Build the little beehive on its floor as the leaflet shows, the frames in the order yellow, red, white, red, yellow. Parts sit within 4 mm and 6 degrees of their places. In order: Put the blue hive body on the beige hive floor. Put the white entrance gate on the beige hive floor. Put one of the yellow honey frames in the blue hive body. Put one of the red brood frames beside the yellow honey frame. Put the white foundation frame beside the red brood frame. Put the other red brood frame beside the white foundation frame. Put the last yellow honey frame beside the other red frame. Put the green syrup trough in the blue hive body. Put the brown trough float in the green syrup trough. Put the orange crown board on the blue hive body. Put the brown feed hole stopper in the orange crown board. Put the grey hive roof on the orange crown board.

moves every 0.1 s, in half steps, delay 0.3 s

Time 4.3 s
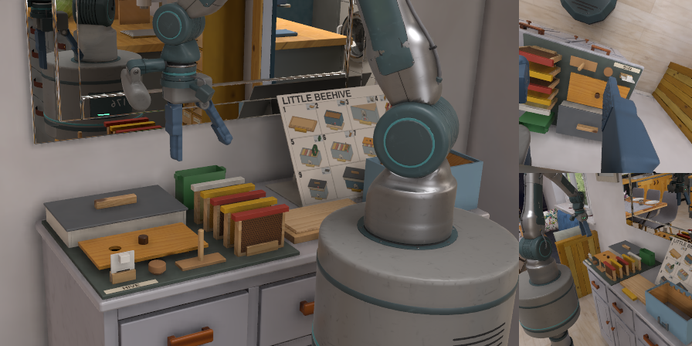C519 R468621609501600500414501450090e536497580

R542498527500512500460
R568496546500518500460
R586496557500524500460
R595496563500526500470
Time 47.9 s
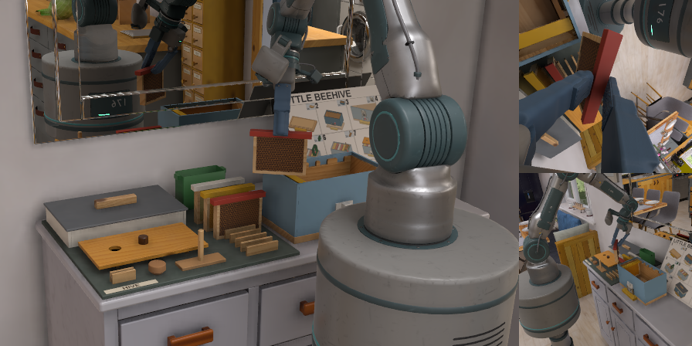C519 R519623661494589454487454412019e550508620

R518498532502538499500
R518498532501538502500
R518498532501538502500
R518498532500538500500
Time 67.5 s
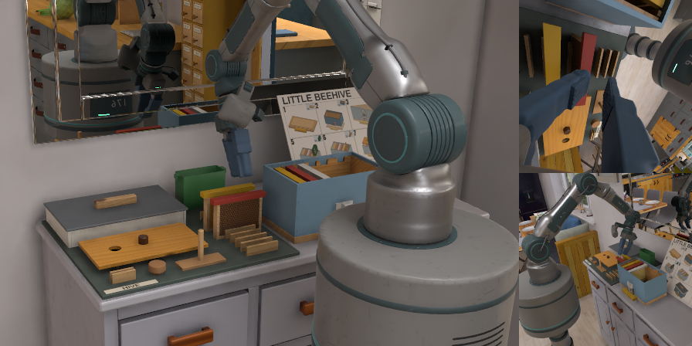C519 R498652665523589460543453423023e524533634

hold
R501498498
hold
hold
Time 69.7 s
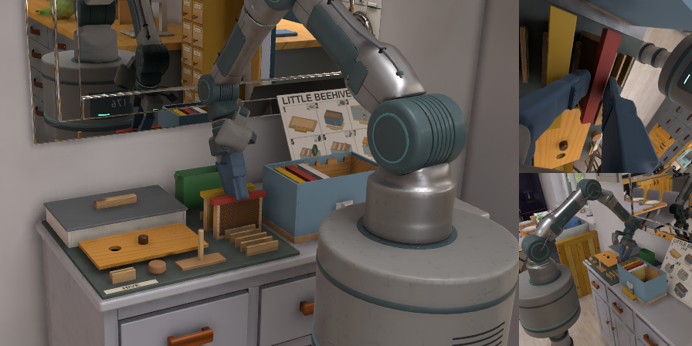C519 R498663665524589460545453424020e521539637

R499464498
R500440500500500500490
R502422499
R502412499
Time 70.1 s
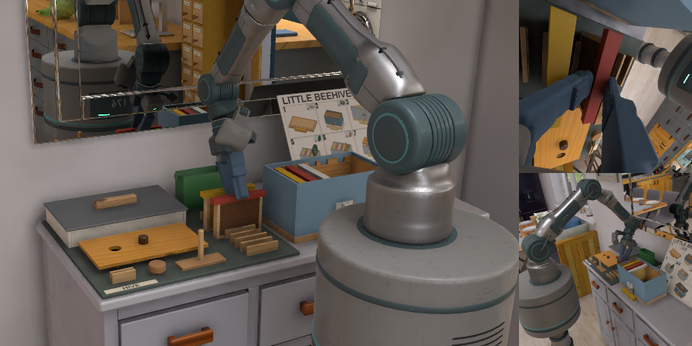C519 R497660665524589460545454424019e522537636

R502416499
R500434500
R501456498
R501478498
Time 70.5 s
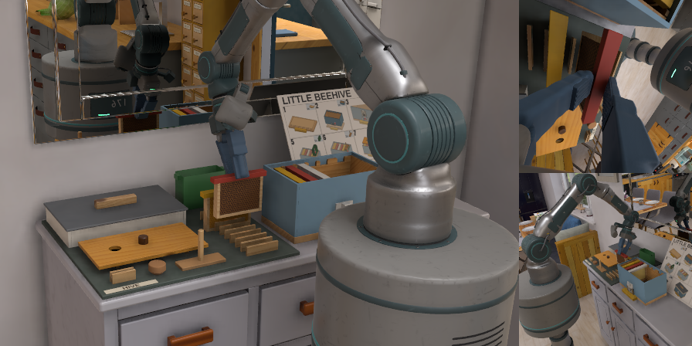C519 R497646666524589461545454424019e526528630

hold
hold
R502476501500502500500
R507452502500506500500
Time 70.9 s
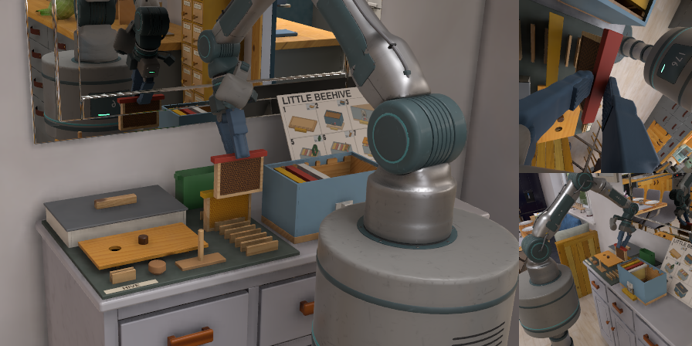C519 R497638666524589460545453424019e527525629

R519432509502516501500
R533428513500528500500
R541440519500536500500
R542458521498538501500
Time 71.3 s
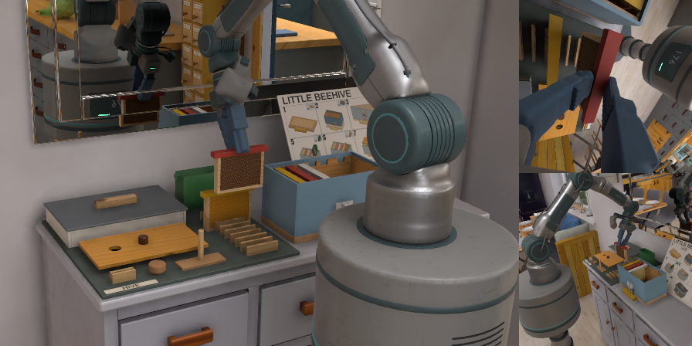C519 R498632666523589460543454423019e530522627

R542472521500538500500
R541476519500538500500
R541482517499538498500
R543486518499538498500
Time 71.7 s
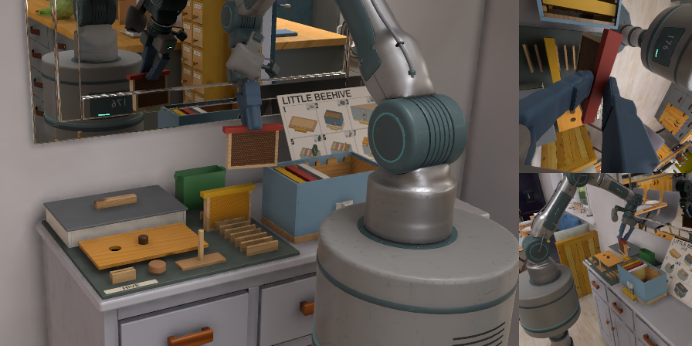C519 R506622670512589455522454414019e539517627

R541490519500536500500
R542492521500536500500
R539496519500538500500
R540498521500538500500
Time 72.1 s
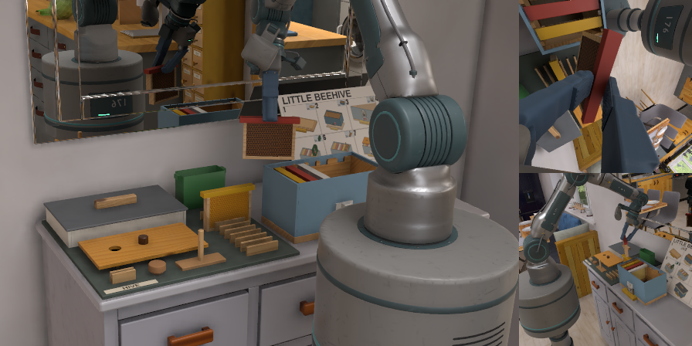C519 R514619675500589453497453412019e547515628

R542498521502538499500
R542498521502538499500
R540498521502538499500
R540500521500538500500
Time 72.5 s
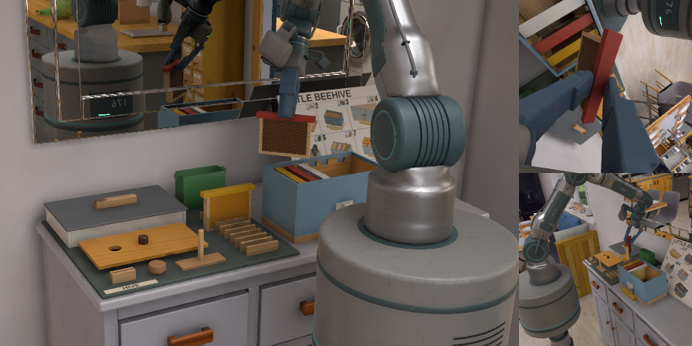C519 R524618680486588456471453417019e555514629

R540502521500538500500
R540504521500538500500
R540504521502538499500
R540508521502538499500
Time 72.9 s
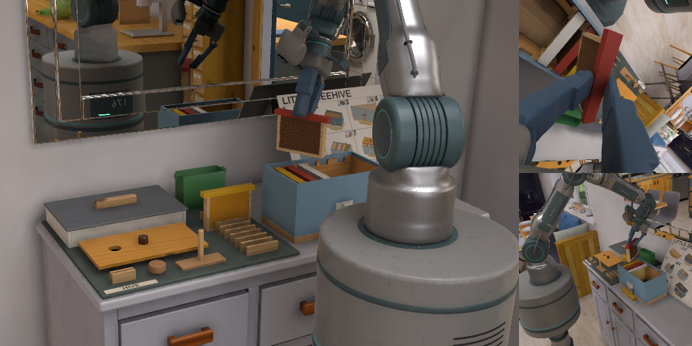C519 R531619684475588460451453426019e562513629

R542514521500538500500
R539526519500536500500
R530552516502528499500
R519580509502518499500
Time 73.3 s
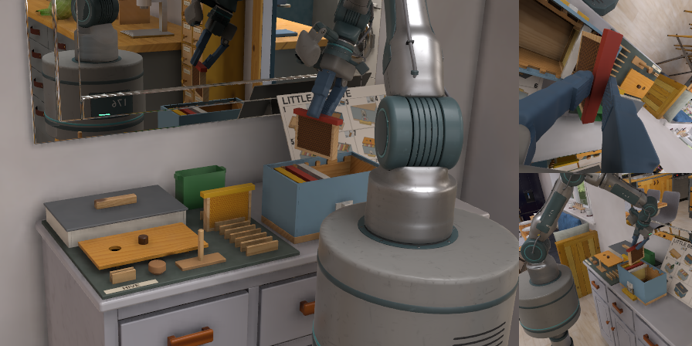C519 R539621689465589469433453442019e568513630

R507596502
R502596499
R499574496
R501548496
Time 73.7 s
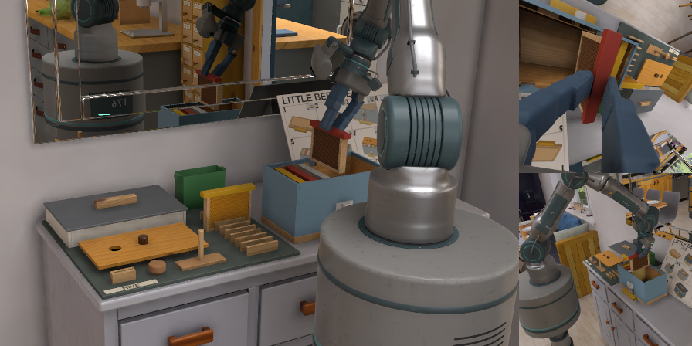C519 R545634693460588475424453455019e572518636

R501520496
hold
hold
hold
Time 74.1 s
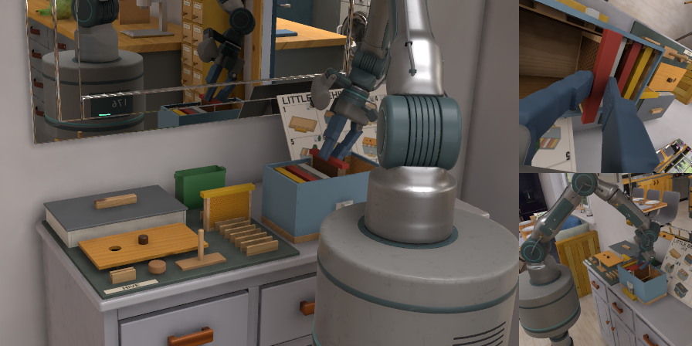C519 R545648693460588475424453455019e572524641

hold
R499498498500502500500
hold
R499500496
R497506497499500498500
R497512497
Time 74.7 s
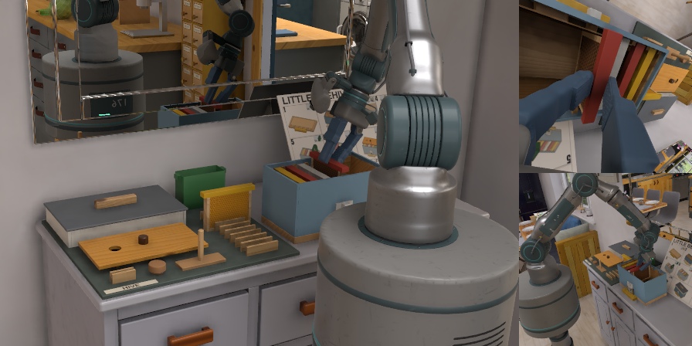C519 R545649693460589476423453456019e572524641

R499516498
R501518498
R501518496
R499516496
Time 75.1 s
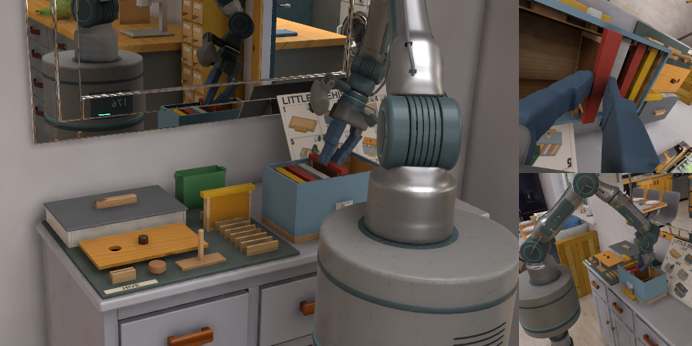C519 R545651693461589475423454456019e571525643

R499510496
hold
R499498498
hold
